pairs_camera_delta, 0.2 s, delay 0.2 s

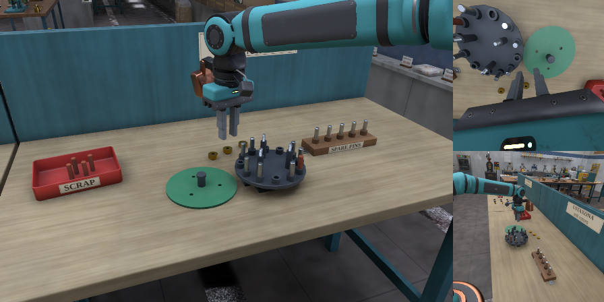R 3 -44 823, -1 88 48, -80 28 -53, 22. Base. Camera 1294, 0 -88 -48

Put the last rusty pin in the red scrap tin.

position x=+144 y=+12 z=-13 rotation rx=+0.2 ry=+0.7 rz=-0.4 | base forward=+0 left=+0 turn_left=+0.0
